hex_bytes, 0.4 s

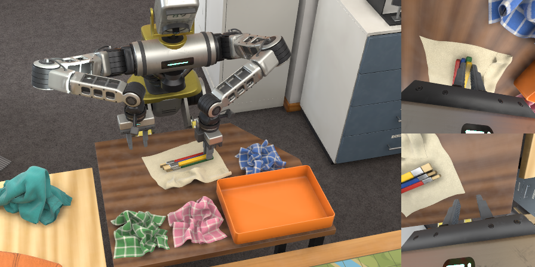R -179 1296 1372, 0 100 0, -96 0 -28, 38. L 54 1333 1370, 0 100 0, 39 0 -92, 13. Base. Camera 2164, 1 67 74, 100 -2 0

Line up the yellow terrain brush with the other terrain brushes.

800800800800800800A667FA7F680F80180181CBF0800800800
